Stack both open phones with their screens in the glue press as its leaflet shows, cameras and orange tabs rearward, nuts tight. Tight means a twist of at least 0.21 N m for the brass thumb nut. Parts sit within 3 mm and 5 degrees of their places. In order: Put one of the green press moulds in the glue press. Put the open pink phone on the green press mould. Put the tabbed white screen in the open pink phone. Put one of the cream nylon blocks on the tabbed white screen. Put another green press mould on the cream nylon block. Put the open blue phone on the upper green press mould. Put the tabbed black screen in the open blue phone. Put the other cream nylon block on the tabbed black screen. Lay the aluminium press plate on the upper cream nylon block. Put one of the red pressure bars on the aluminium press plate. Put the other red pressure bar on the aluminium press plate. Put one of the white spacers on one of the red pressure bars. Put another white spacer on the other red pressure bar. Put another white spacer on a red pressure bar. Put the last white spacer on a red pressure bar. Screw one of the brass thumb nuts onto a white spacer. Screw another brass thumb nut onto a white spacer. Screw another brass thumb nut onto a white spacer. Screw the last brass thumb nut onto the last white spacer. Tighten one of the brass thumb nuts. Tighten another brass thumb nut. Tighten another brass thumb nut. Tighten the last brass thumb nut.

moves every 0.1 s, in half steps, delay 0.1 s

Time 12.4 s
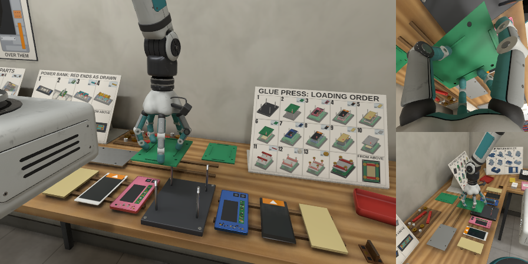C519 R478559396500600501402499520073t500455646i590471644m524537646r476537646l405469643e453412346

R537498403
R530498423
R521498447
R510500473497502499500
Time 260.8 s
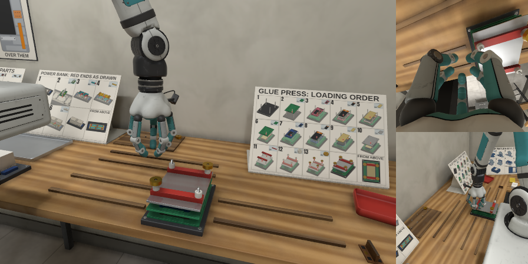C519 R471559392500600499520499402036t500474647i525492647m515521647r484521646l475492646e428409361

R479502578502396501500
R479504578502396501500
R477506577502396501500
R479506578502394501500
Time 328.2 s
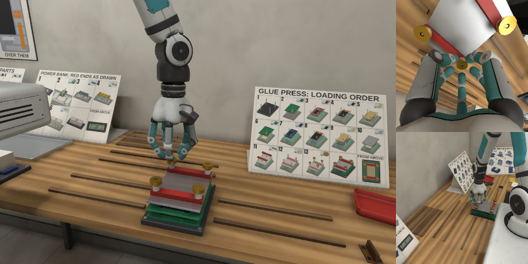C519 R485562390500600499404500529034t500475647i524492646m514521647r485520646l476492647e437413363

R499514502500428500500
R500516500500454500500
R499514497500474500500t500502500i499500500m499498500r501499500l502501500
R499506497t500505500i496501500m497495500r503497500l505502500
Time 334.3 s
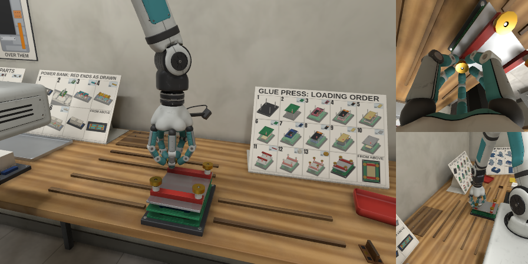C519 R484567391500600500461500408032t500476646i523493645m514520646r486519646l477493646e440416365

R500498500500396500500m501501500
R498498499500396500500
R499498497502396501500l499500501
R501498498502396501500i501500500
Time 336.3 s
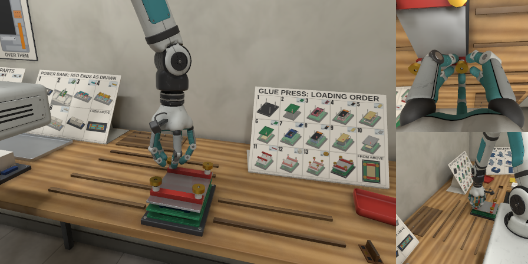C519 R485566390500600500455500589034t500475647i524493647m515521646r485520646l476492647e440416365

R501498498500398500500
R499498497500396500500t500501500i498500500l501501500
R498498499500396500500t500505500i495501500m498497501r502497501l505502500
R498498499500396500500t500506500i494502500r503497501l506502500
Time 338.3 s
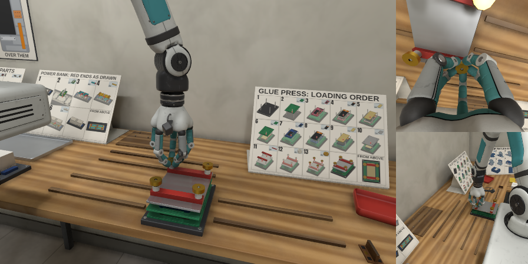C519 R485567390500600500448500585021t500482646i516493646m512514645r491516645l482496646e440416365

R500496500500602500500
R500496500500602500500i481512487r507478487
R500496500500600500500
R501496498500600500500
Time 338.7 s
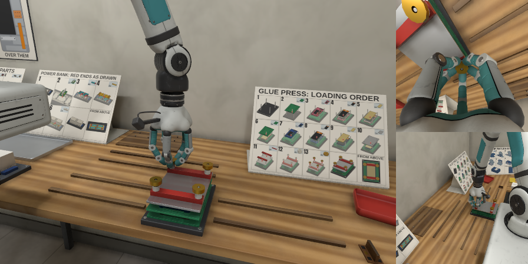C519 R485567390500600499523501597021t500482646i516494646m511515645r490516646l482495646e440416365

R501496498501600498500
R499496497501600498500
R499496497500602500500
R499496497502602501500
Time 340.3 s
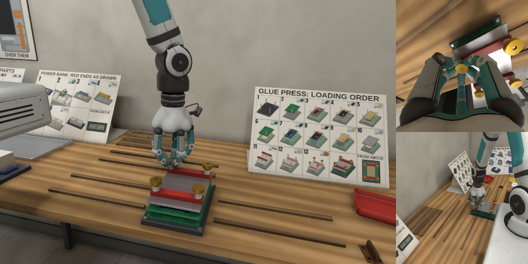C519 R485567390500600500483500402021t500481646i517496645m509516645r487515646l483493646e441416365

R497496498500590500500t500499500i501500500m500501500r499500500l500499500
R498498499498552499500l500498500
R498500499498518499500t500499499i500502499m500501499r498499499l500498499
Ri500502499m500501499r499500499l500499499
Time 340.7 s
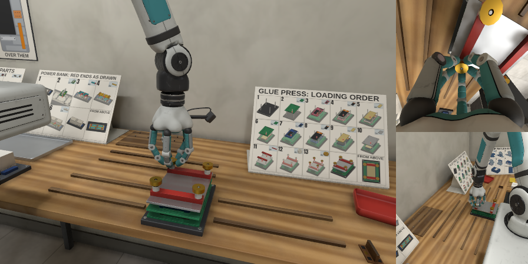C519 R485567390500600500429500430025t500479647i519493647m511517646r487517646l480493647e441416365

R498498499t500496500i503501499m501503500r498503499l497498499
Rt500497500
Rm501502500r499501500
Rl499500500
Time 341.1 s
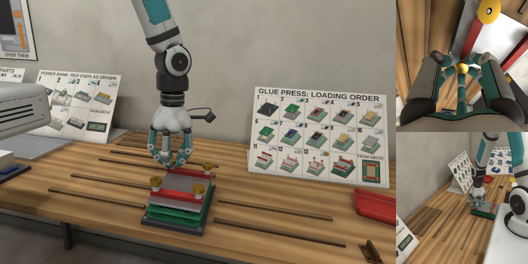C519 R485567390500600499428500431030t500476646i521494646m511519645r485518645l479491646e440416365

R498496499500498500500i502499501m501500501r500501501l499501501
R498482499502490501500t500499501m502501501l499501501
R501468498502474501500i502498501
R504470498501444498500t500499500m502500500r500501500
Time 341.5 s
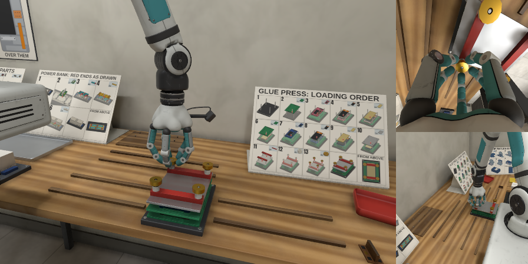C519 R485565391500600500430500428032t500476646i523494646m513520646r485519646l477492646e439415365

R507482497501416498500
R511490497500404500500m501500500l499500500
R515494495500400500500
R516498496500400500500
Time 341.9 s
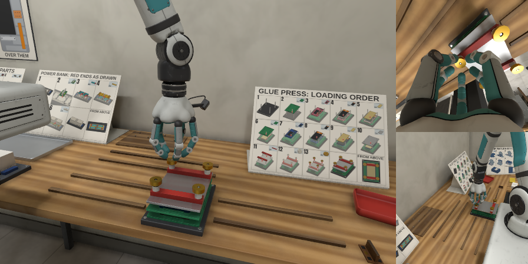C519 R486561390500600500480500402034t500475646i524492647m514520646r485520646l477492647e437413363

R516498496500402500500
R517498494500402500500
R517498494500402500500
R516498496500402500500
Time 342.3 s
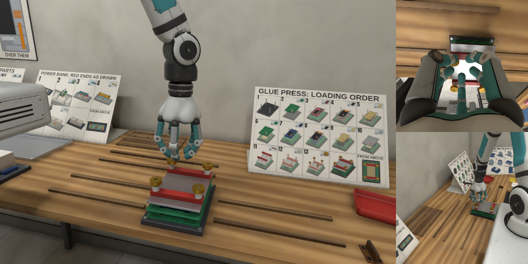C519 R490561389500600500553500415034t500475646i524492647m515520646r485520646l476492647e439414362

R515500495500400500500
R515500495501400498500
R516498496501402498500
R517498494500402500500
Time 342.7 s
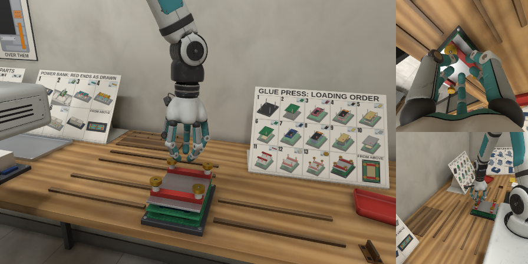C519 R494561388500600500597500476034t500475646i524492647m515520646r485520646l476492647e441415362

R517498494500402500500
R516498496500402500500
R515498495498402499500
R515500495501400498500
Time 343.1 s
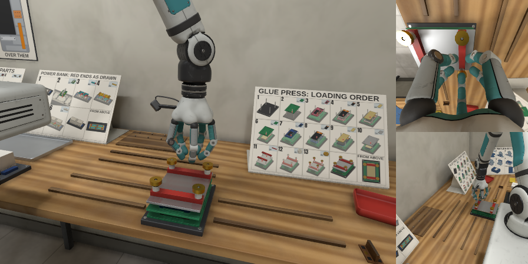C519 R498561388500600500587500549034t500475646i524492647m515520646r485520646l476492647e443416362

R516498496501400498500
R516498496500402500500
R516498496500402500500
R516498496500402500500
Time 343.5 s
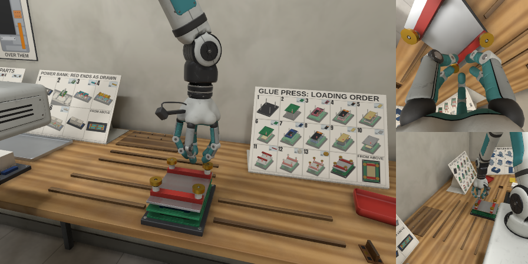C519 R502561387500600500529500596034t500475646i524492647m515520646r485520646l476492647e445418361

R515498495498402499500
R515500495499402497500
R516500496501402498500
R515502495500400500500
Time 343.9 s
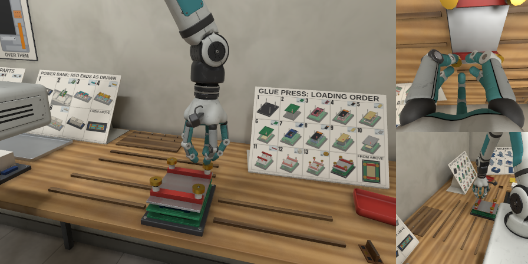C519 R506561386500600500455500589034t500475646i524492647m515520646r485520646l476492647e447419361

R509508496500398500500
R507512497500398500500
R504514498500406500500
R500514500501418498500
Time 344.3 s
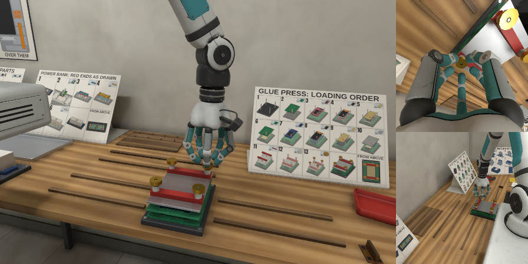C519 R509563385500600500405500532034t500475646i524492647m515520646r485520646l476492647e449421361

R497512501501440498500
R497512498500462500500t500501500i499500500l501501500
R498508499500482500500t500504500i496502500m498497500r503497500l505502500
Ri495502500
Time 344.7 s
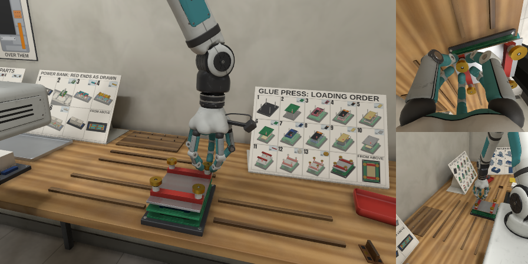C519 R509566385500600500401500485034t500475646i524492647m515520646r485520646l476492647e451422362

R498498499t500504500i495502500m498497500l505502500
Rt500504500i496501500m497497500r503497500l504502500
Rt500504500m497496500r503497500l503501500
Rt500505497i492503495m495494496r505494496l508502495
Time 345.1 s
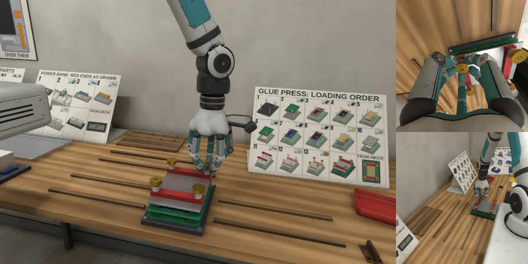C519 R509566385500600500402500483026t500480647i519494647m513517647r487517646l481494647e451423362

Rt500510494i483505490m491486491r509487491l517505490
Rt500515490i477507484m487481485r513481485l523507484
Ri478507486r512482487l521507486
Rm488482487
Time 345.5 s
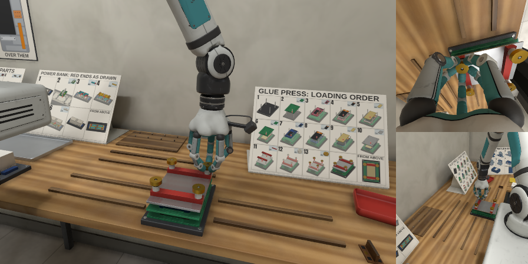C519 R509567385500600500402500483022t500481645i517494646m511516646r489515645l483494646e452423362

Rt500514492l520508487
hold
R498496499500504500500m489482487
R498496499500538500500
R498496499500578500500
R498496499500596500500
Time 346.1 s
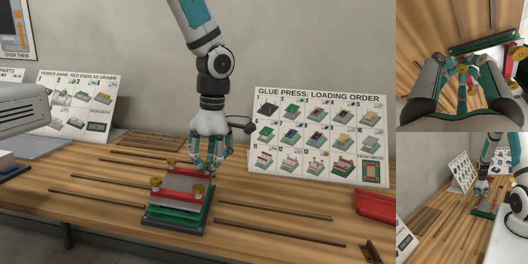C519 R509567385500600500400500495022t500481645i517494646m511515645r490516645l483495646e452423362

R498496499500600500500i480509487r510482488l521506487
R498496499500602500500
R498496499500600500500
R498496499500600500500
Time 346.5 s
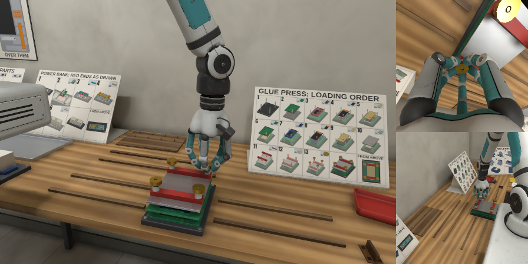C519 R509567385500600500424500565022t500481645i517494646m512515645r490516645l483495646e452423362

R498496499500600500500
R498496499500600500500r509481487l521506487
R498496499500600500500
R500496500500600500500
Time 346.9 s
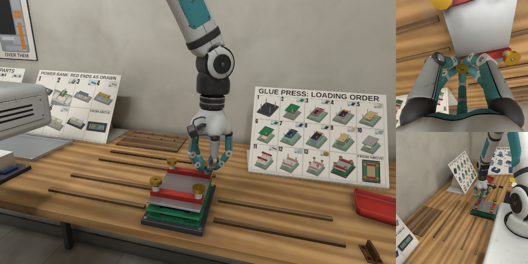C519 R509567385500600500491500600022t500481645i517494646m511515645r490516645l483495646e452423362

R500496500500600500500
R498496499500600500500
R498496499500600500500
R500496500500602500500
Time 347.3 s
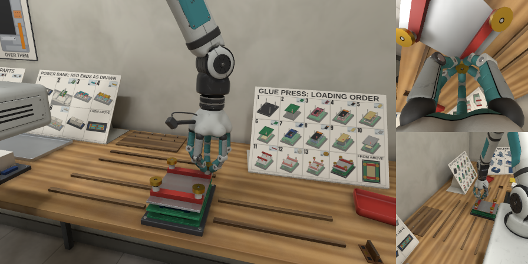C519 R509567385500600500563500578022t500481645i517494646m511515645r489515645l483494646e452423362

R500496500500602500500
R500496500501600498500
R498496499501600498500
R498496499500600500500
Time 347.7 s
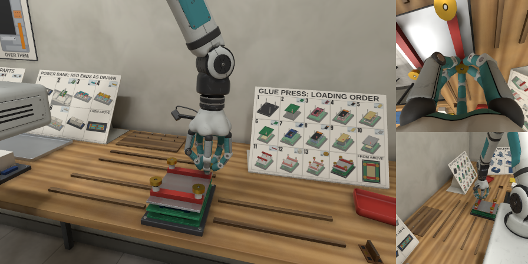C519 R509567385500600500599500511021t500481645i517494646m511515645r489515645l483494646e452423362

R500496500500600500500
R500496500500600500500
R498496499500600500500
R498496499500600500500
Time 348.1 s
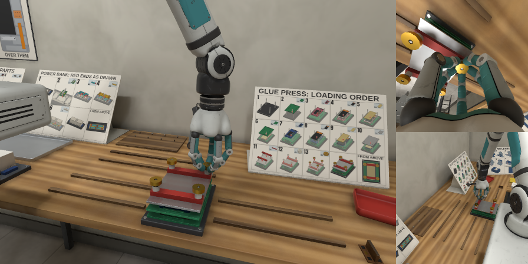C519 R509567385500600500579500439021t500481645i517494646m511515645r489515645l483494646e452423362

R498496499501600498500
R498496499501600498500
R498496499500600500500
R498496499500600500500
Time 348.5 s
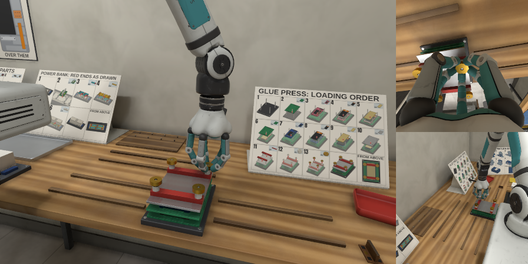C519 R509567385500600500514500401021t500481645i517494646m511515645r489515645l483494646e452423362

R498496499500600500500t500509495i487506493m494489493r506489493l513505493
R498496499500600500500t500502499i498501499m499498499r501498499l502501499
R498498499500594500500t500499500i501500500m500501500r499500500l499500500
R498498499500558500500
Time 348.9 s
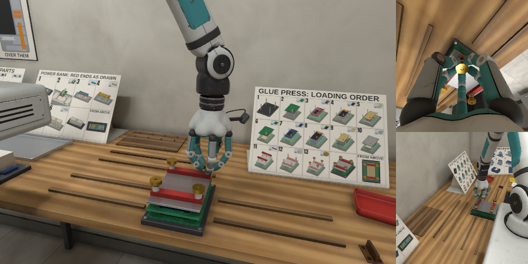C519 R509567385500600500441500419023t500481645i517494646m511516646r488516645l482494646e452423362

Rt500499500m500500499r500500499
Ri501500499m500500499r499500499l500499499
R498498499500500500500t500498499i502499499m501501499r499501499l498499499
Rm501502500r498501500
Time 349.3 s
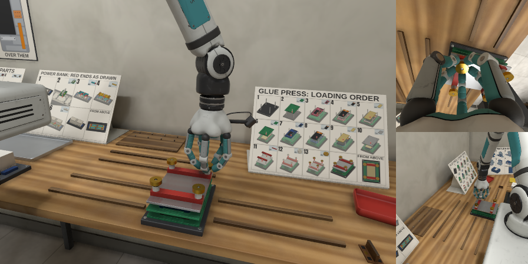C519 R509567385500600500422500437027t500479646i519493646m512517645r487517645l481493646e452423362

Rt500499500m501501500r499501500
R498498499500492500500i502500501l498499501
R498498499500456500500t500499501i503500501m501501501r500501501l497499501
R498498499500416500500t500498501r499501501
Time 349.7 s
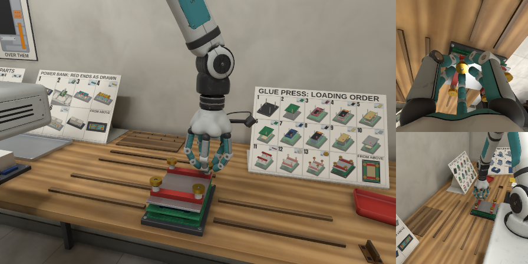C519 R509567385500600500427500432029t500477646i521493646m513519645r486518645l479493646e452423362

R498498499500400500500i502499501m501501501r499502501
R498498499500396500500m501501501
R498498499500396500500t500499500
R498498499500396500500
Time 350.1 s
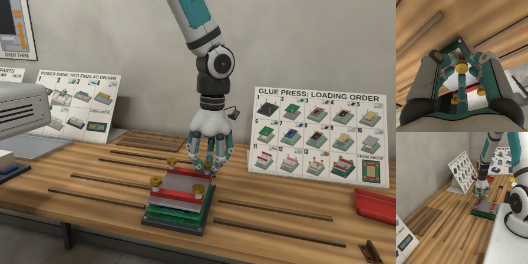C519 R509567385500600500495500400033t500476646i523492647m514520646r485520646l477492646e452423362

R498498499500396500500
R498498499500396500500
R498498499500396500500
R498498499500398500500
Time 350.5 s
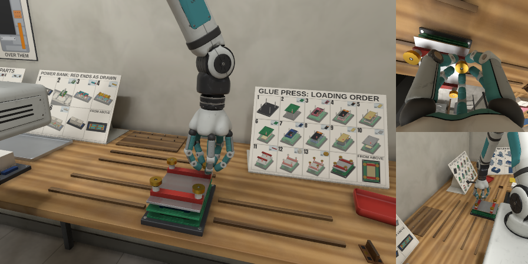C519 R509567385500600500568500427034t500475646i523492647m514520647r485520646l477492646e452423362

R498498499500398500500
R498498499500396500500
R498498499502396501500
R498498499502396501500
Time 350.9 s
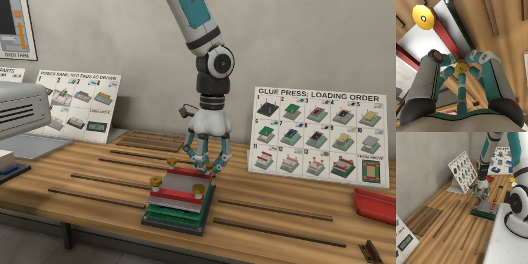C519 R509567385500600500600500498034t500475646i523492647m514520647r485520646l477492646e452423362

R498500499500396500500
R498500499501396498500
R498498499501396498500
R498496499500396500500
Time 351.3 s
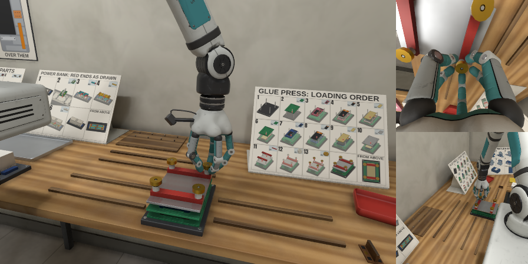C519 R509567385500600500571500570034t500475646i523492647m514520647r485520646l477492646e452423362

R498498499500396500500
R498500499500396500500
R498498499500396500500
R498498499500396500500
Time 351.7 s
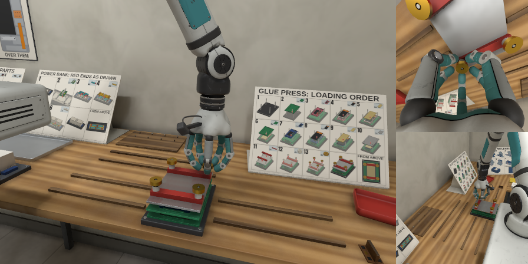C519 R509567385500600500499500600034t500475646i523492647m514520647r485520646l477492646e452423362

R498498499501398498500
R498498499501398498500
R498498499498396499500
R498498499498396499500i499501500m500499500
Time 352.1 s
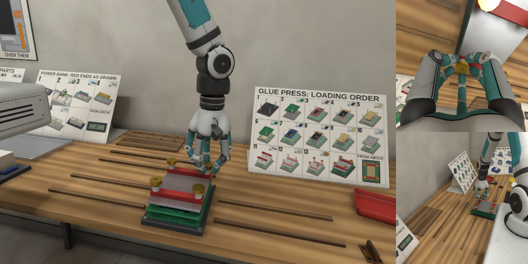C519 R509567385500600500428500569034t500475646i523492647m514520647r485520646l477492646e452423362

R498498499500396500500t500503500i496502500m498497500r502498500l503502500
R498498499500396500500t500504501i495502500m497496500r502497501l504502501
R498498499500416500500i495502500m497496500
R498498499500458500500t500505500i496501500m497496500r503496500l505502500
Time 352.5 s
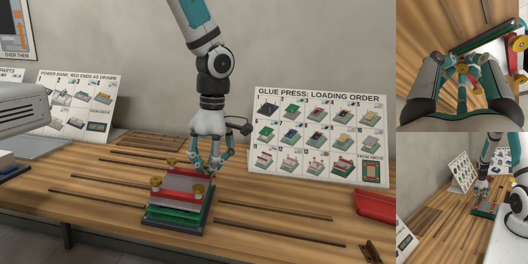C519 R509567385500600499400500498028t500478647i520494647m513518647r487519647l479493647e452423362

Rt500502499i497501499m498497499r501498499l503501499
Rt500506497i491503495m494492495r505493496l510503495
Rt500510494i485505490m491486490r509488491l516505490
Rt500511494i484505490m490485490r509487491l517506490
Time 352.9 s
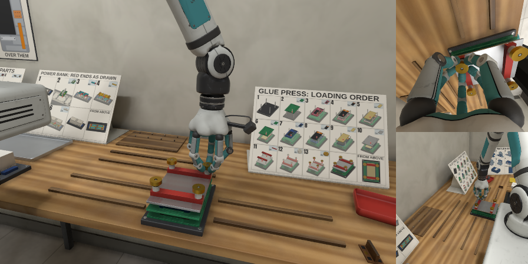C519 R509567385500600499401500487023t500481646i518495646m511516647r489516646l481494647e452423362

R498498499500504500500
R498496499500538500500l515506491
R498496499501578498500i485504492r508489493
R498496499501598498500m489487491
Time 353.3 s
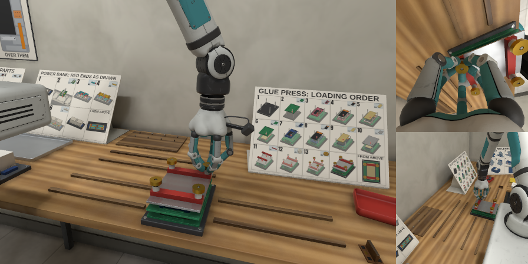C519 R509567385500600499400500508022t500482646i517495646m512515646r489515645l482494646e452423362

R498496499500600500500t500511494i483505490m488485489r509487491l517507489
R500496500500600500500t500514492i479506487m486482486r511484488l521508486
R500496500500600500500i478506486m485481485r512483488
R498496499500600500500m485482485
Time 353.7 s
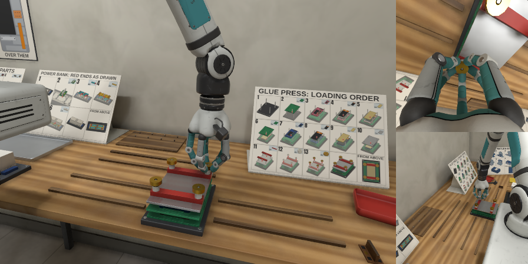C519 R509567385500600500434500575021t500482645i517495646m512515646r490515645l482494646e452423362

R500496500501600498500
R500496500501600498500
R500496500500602500500
R500496500500602500500
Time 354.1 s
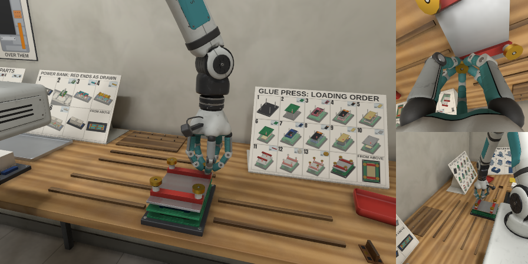C519 R509567385500600500506500600021t500482645i517495646m512515646r490515645l482494646e452423362

R500496500500600500500
R500496500500600500500
R500496500501600498500
R498496499501600498500
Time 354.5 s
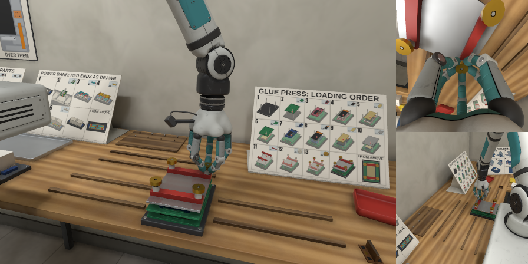C519 R509567385500600500574501567021t500482646i517495646m512514646r489515645l482493646e452423362

R499496497500600500500m484483486l521509486
R501496498500600500500
R498496499500600500500
R498496499500600500500
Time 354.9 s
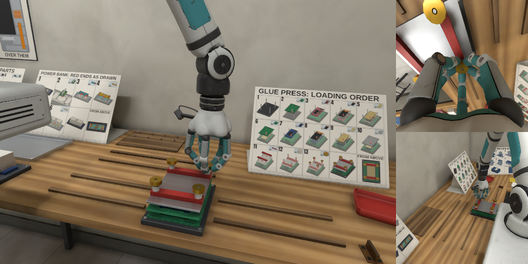C519 R509567385500600500600500497021t500482646i517495646m511515646r489515645l482493646e452423362

R499496497500600500500
R499496497501600498500
R498496499500600500500
R498496499500600500500
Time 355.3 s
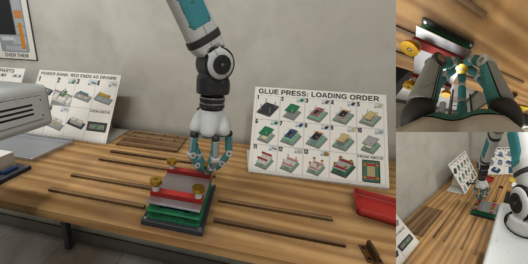C519 R509567385500600500569500428021t500482646i517495646m511515646r489515645l482493646e452423362

R498496499498600499500
R498496499500600500500
R498496499500600500500
R498496499500602500500
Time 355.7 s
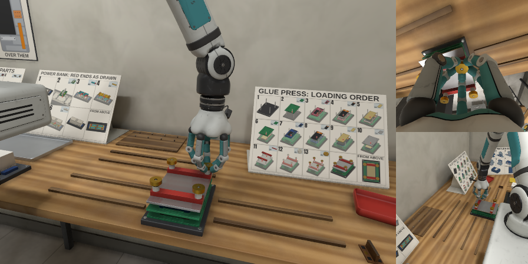C519 R509567385500600500499500400021t500482645i517495646m511515646r489515645l482494646e452423362

R498496499500602500500t500509495i486503492m490489492r507490493l513506492
R498496499500600500500t500501499i498501499m498498499r501498499l502501499
R498496499500592500500t500499500i501500500m500501500r499500500l499500500
R498498499500558500500
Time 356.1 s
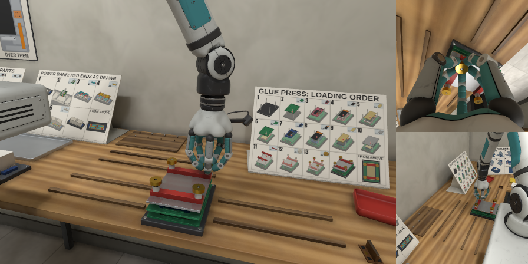C519 R509567385500600500430500429023t500481646i518495646m512516647r489516646l481494646e452423362

R498498499t500499500m500500499r500500499l500499500
Ri501500499m500500499r500500499l500499499
Rt500497499i503499499m501502499r498502499l497499499
hold
